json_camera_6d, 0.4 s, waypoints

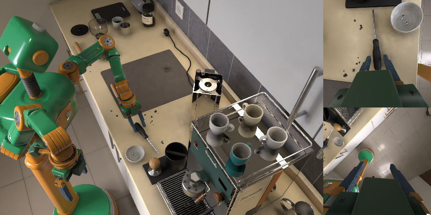R -248 222 945, 0 63 78, -32 74 -60, 80. L -104 91 1510, 28 79 54, -82 49 -29, 38. Camera 1262, 0 -63 -78
{"right": {"position": [-0.248, 0.222, 0.945], "rotation": [0.947, 0.252, -0.200, -0.322, 0.736, -0.595], "gripper": 0.080}, "left": {"position": [-0.104, 0.091, 1.510], "rotation": [0.496, 0.367, -0.787, -0.823, 0.488, -0.291], "gripper": 0.038}}

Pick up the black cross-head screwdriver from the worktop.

{"right": {"position": [-0.249, 0.221, 0.945], "rotation": [0.947, 0.252, -0.201, -0.322, 0.736, -0.595], "gripper": 0.080}, "left": {"position": [-0.104, 0.101, 1.522], "rotation": [0.497, 0.367, -0.786, -0.823, 0.488, -0.292], "gripper": 0.038}}
